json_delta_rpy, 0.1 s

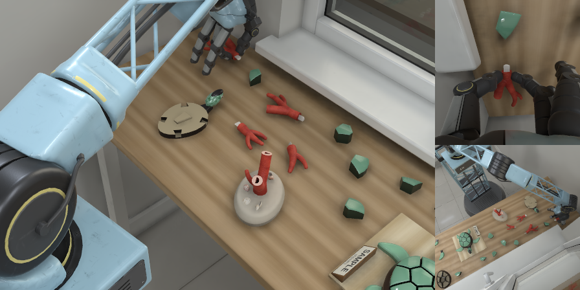R 902 310 41, 1 0 -100, -95 31 -1, 14, tips 0 -21 174, 30 102 173, 0 16 177, -30 102 173. Base. Camera -104 -457 945, 55 45 -71, 64 -77 1

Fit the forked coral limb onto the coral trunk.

{"arm": {"position": {"x": -8.0, "y": -4.7, "z": 6.8}, "rotation": {"roll": -0.5, "pitch": -0.6, "yaw": -2.6}, "grip": 0.00}}
